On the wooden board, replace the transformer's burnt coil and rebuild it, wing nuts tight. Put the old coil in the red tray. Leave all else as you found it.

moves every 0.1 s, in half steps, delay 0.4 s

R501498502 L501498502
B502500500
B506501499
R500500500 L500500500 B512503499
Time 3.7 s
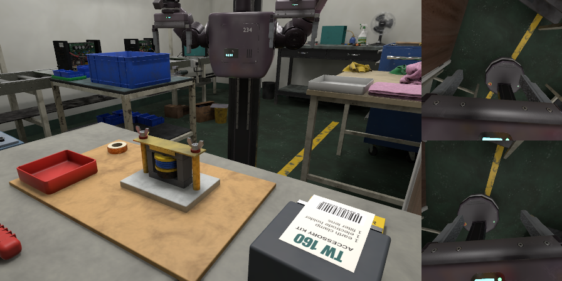C521 R468513516500600500403500525110e436441585 L564507477500600500403500525110e616437534

B518505498
B524506497
B529508496
B534509496
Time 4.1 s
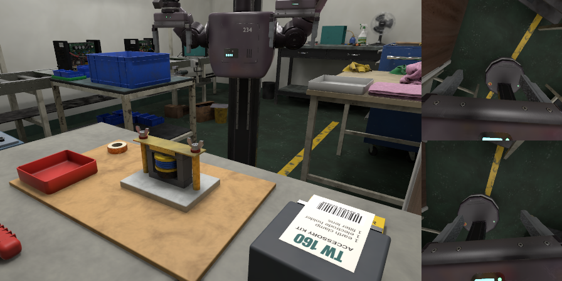C521 R468513515500600500403500525110e436441584 L564507476500600500403500525110e615436533

B538510496
B543510495
B546511495
B549512494
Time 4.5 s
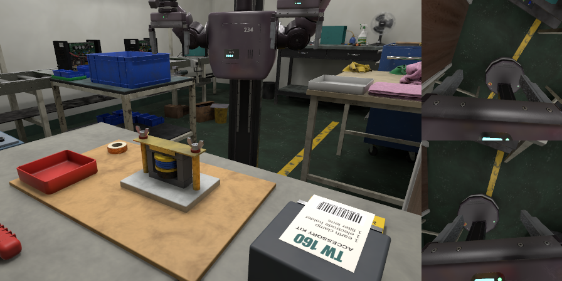C521 R467513503500600500403500526110e436441574 L562507464500600500403500526110e614437522

B551513494
B554513494
B555513494
B555513494
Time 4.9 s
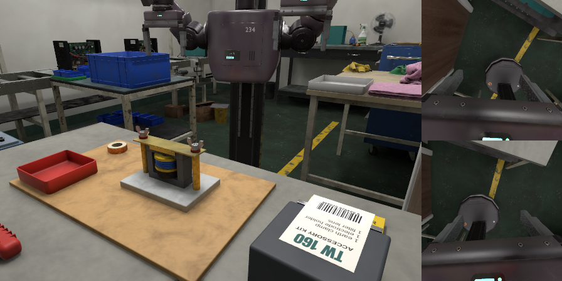C521 R465513484500600500404500527110e435441557 L560507443500600500404500527110e613437502

B555514494
B555514493
B553513493
B551513494
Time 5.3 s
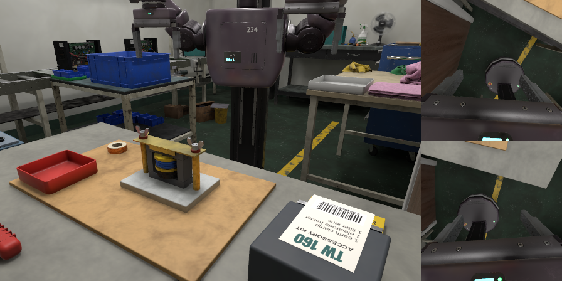C521 R463513464500600500404500529110e434441535 L558507421500600500404500529110e611437476

B548512495
B546511495
B542510495
B538510495
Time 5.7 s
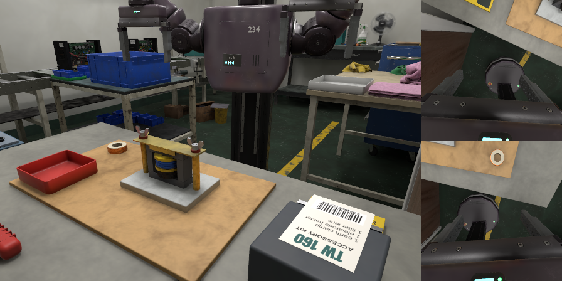C521 R460513441500600500405500531110e432441512 L554507396500600500405500531110e608436450

B533508496
B528507497
B522506498
B516504498
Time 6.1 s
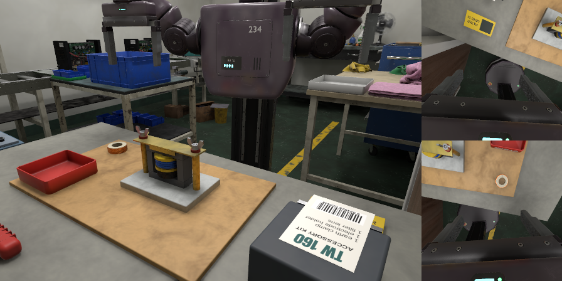C521 R457513419500600500405500533110e431441493 L550507372500600500405500533110e606436428

B511502499
B505501499
hold
hold
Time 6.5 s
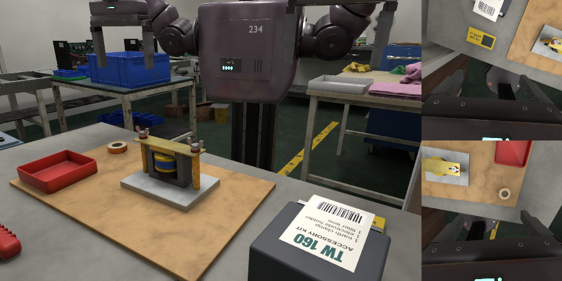C521 R455513407500600500406500533110e429441481 L548507360500600501406500533110e604436414

hold
hold
R525514472500484500460
R551526446500468500460
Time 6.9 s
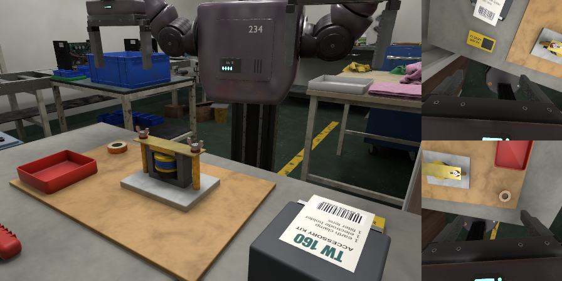C521 R455513406500600500406500534110e429441478 L547507359500600500406500534110e604436411

R565532433500462500460
R568534428500462500500
R571534427498462499500
R570534428498462499460e546516411
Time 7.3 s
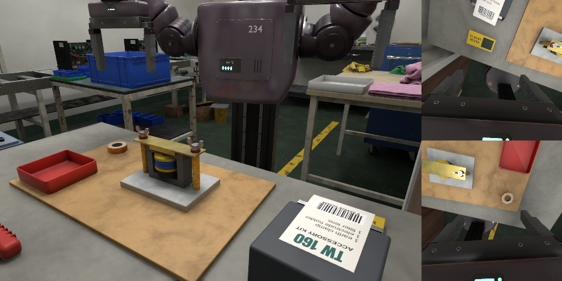C521 R458515402500600500403500526110e430440475 L547507359500600500406500534110e603437410

R568536428498462499460e553518415
R567536425498462499464e564518422
R566534427498462499500e570520428
R565532431498464499500e572524435
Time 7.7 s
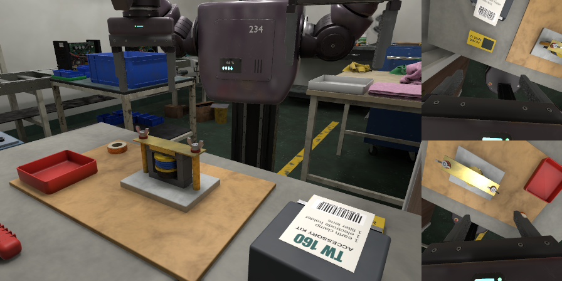C521 R471522388500600501400500500083e439440456 L547507358500600500406500534110e603436410

R554528441498464499500e567522448
R539520457498460499500
R521510479498452499500
R505500495498444499500
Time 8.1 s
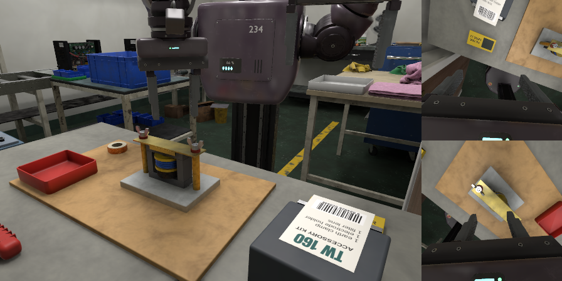C521 R486530371500600501404500472058e453444439 L547507358500600500406500534110e604437411

R498496501498438499500
R497498503500442500500
R499500504500466500500
R499498502
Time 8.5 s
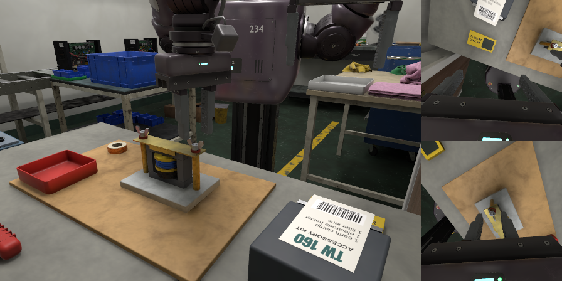C521 R496536361500600501421500438034e464447431 L547507358500600500406500534110e604436411

hold
R497498503500500500500
hold
L499498504
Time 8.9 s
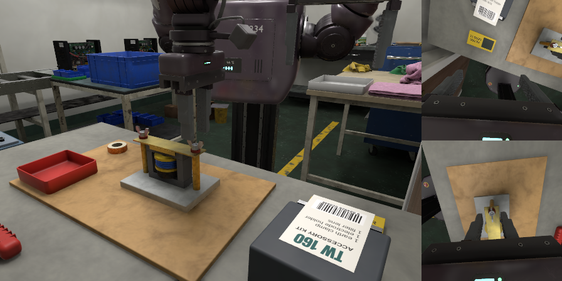C521 R496535361499600500446500416034e466445433 L547507358500600500406500534110e604436411

hold
hold
R499498504
R498498506
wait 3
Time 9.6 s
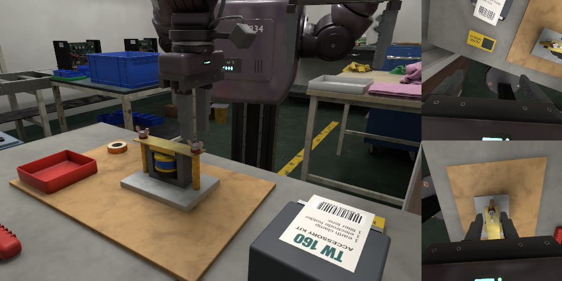C521 R496535361499600500446500416034e466445433 L547507358500600500406500534110e604436411

R498510501
R498520501
R499526502e498510491
R499526502e500510492
R499516504
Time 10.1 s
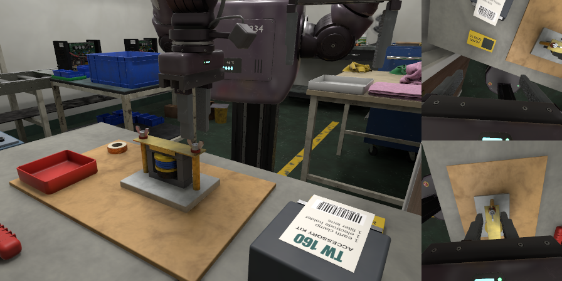C521 R495535361499600500446500416034e466445433 L547507358500600500406500534110e604436411

hold
hold
R499498502498500499466
hold
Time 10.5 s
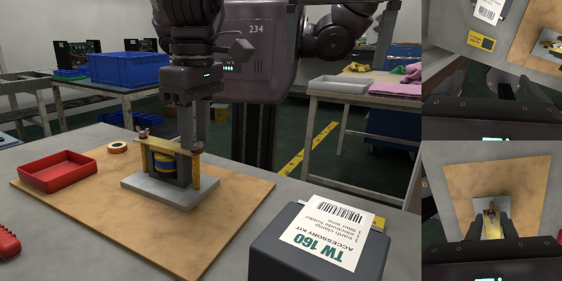C521 R495540361499600500446500416034e466447431 L547507358500600500406500534110e604436411

hold
hold
hold
hold
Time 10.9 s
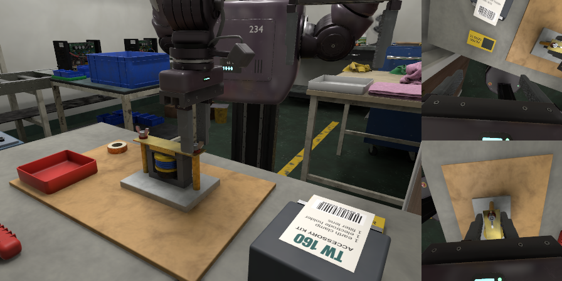C521 R495541361499600500446500416034e465447431 L547507358500600500406500534110e604436411

R499498502500494500500
R499498502500456500500e503502497
R499498502500416500500e503502497
R499498502500400500500e501504496
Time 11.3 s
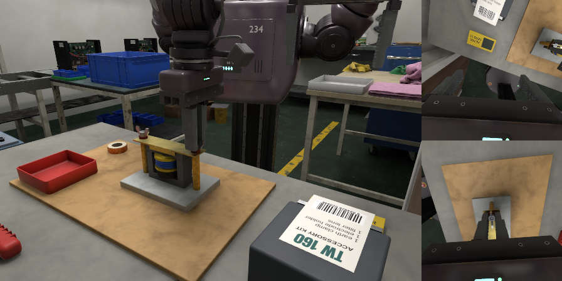C521 R495541361500600500446500416012e465447431 L547507358500600500406500534110e604436411

R499498504500398500500e503502497
R499498504500396500500e504500499
R499498504500404500500e503504497
R499498504500440500500
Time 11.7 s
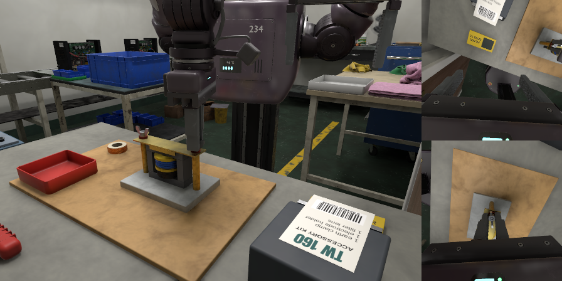C521 R495541361499600500486500401012e465447431 L547507358500600500406500534110e604436411

hold
hold
hold
R499498504500500500522
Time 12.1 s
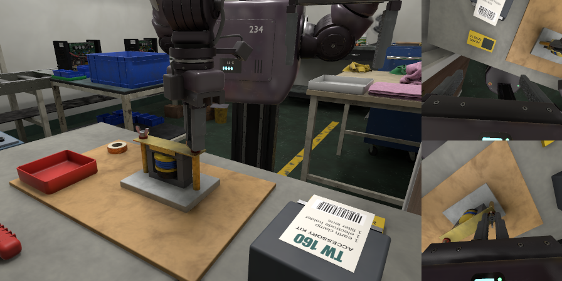C521 R495541361500600500550500414012e465447432 L547507358500600500406500534110e604437411

hold
hold
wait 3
R492498491500504500500
R479496471500512500500
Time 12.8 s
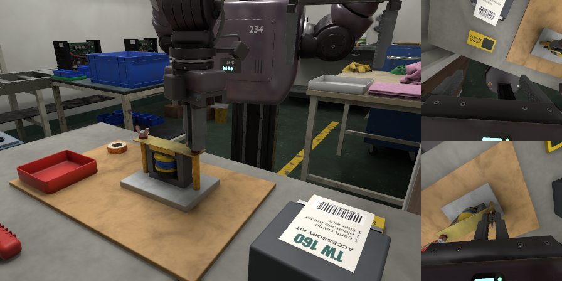C521 R495541361500600500558500419016e465446432 L547507358500600500406500534110e604437411

R482496460500518500500e509532469
R501498459500520500500e517540463
R520498473500520500500e524536467
R536498490500520500500e523526477
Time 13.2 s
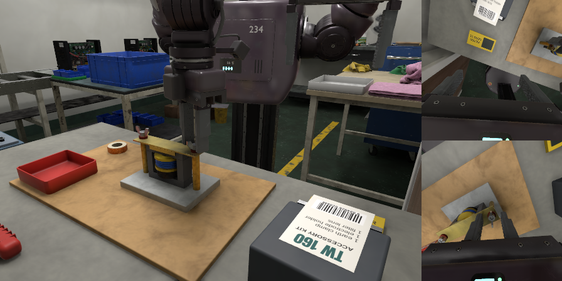C521 R495541360500600500557500418034e466447432 L547507358500600500406500534110e604437411

R543498508500520500500
R543498525498520499500
R527498537498520499500
R500498544500520500500
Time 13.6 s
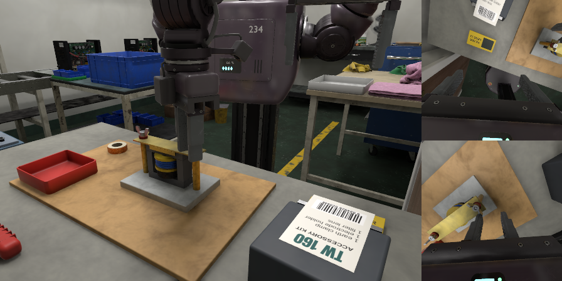C521 R494541352500600500546500411034e469453425 L547507358500600500406500534110e604437411

R477498537501520498500
R460498524501520498500
R448498506500520500500
R446500491502520501500
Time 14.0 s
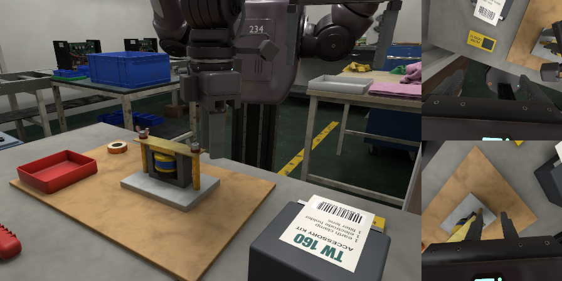C521 R502541354500600500532500405034e469454425 L547507358500600500406500534110e604436411

R457500475502520501500
R479498463499520502500
R504498464499520502500
R528498475498520499500
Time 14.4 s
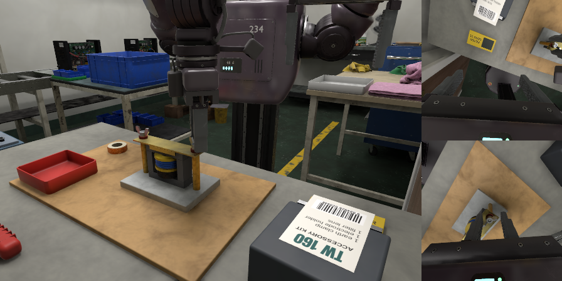C521 R496540360500600500515500401034e460453427 L547507359500600500406500534110e604436411

R541498489498520499500
R545498504500520500500
R540498520500520500500e513498499
R521500537500520500500e487488511
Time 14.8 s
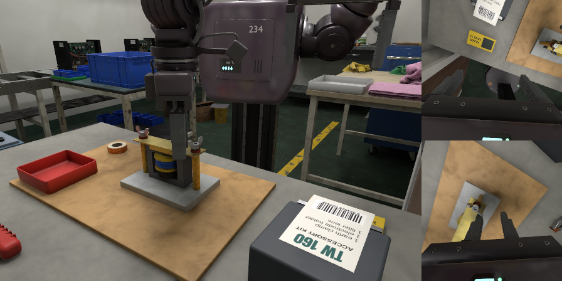C521 R490540353500600501499501400034e463456424 L547507358500600500406500534110e604436411

R496498545498520499500
R471498542500520500500
R454498529501520498500
R446498514501520498500
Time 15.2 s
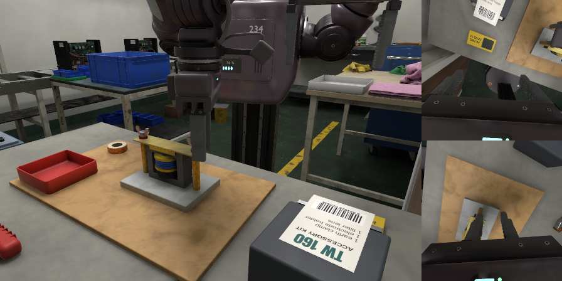C521 R499540353499600500484500401034e468458422 L547507358500600500406500534110e604436411

R449498498502520501500
R465498478499520502500
R487500465499520502500
R510500463500518500500
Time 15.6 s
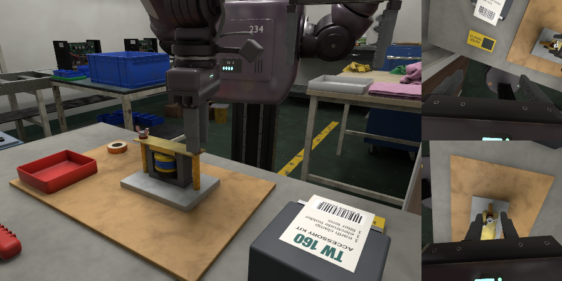C521 R495540360500600500469500405034e458455426 L547507358500600500406500534110e604436411

R531498471500518500500
R540498482500520500500
R541498501498520499500e527504491
R532498526498520499500e504486507
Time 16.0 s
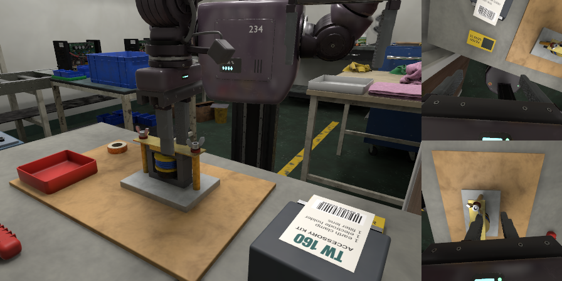C521 R487540356500600500454500411034e457457425 L547507359500600500406500534110e604436411

R515496542500520500500
R492498550500520500500
R470498546500520500500e449492519
R456500537501520498500e452490522
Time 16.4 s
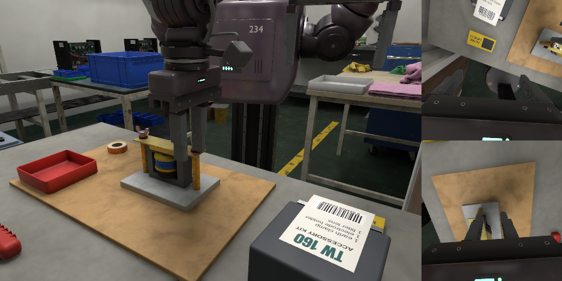C521 R494540351500600501443500418034e465460421 L547507358500600500406500534110e604436411

R453500520501520498500
R457498496500520500500
R472498475502520501500
R490500462500520500500
